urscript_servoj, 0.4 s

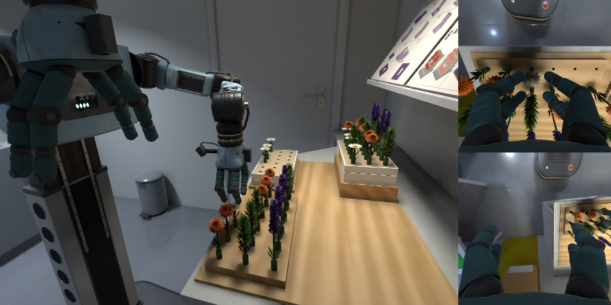R joints 138 55 -124 108 -64 90 135, 439 -253 346, 0 0 -100, 0 100 0, 112, tips 19 -66 131, 19 66 131, -19 66 131, -19 -66 131. L joints 73 28 -86 96 74 -88 -16, 455 66 122, 0 1 -100, -9 100 1, 28, tips 19 22 131, 19 -22 131, -19 -22 131, -19 22 131. Torso joints 729. Base. Camera 685 -422 413, -41 85 -32, 91 42 -6
servoj([2.4055, 0.9564, -2.1629, 1.8773, -1.1112, 1.5639, 2.3503]) # right
rq_move(0) # right
set_thumb([0.019, -0.066, 0.131]) # right
set_index([0.019, 0.066, 0.131]) # right
set_middle([-0.019, 0.066, 0.131]) # right
set_ring([-0.019, -0.066, 0.131]) # right
servoj([1.2685, 0.4807, -1.4968, 1.6808, 1.2938, -1.5396, -0.2859]) # left
rq_move(192) # left
set_thumb([0.019, 0.022, 0.131]) # left
set_index([0.019, -0.022, 0.131]) # left
set_middle([-0.019, -0.022, 0.131]) # left
set_ring([-0.019, 0.022, 0.131]) # left
set_torso([0.729])
set_base([0.000, 0.000, 0.0000])

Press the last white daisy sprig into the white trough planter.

servoj([2.4053, 0.9571, -2.1628, 1.8770, -1.1107, 1.5637, 2.3495]) # right
servoj([1.2631, 0.4568, -1.4986, 1.6636, 1.2847, -1.5307, -0.2784]) # left
set_thumb([0.018, 0.021, 0.131]) # left
set_ring([-0.019, 0.021, 0.131]) # left
set_base([0.000, 0.000, 0.0001])
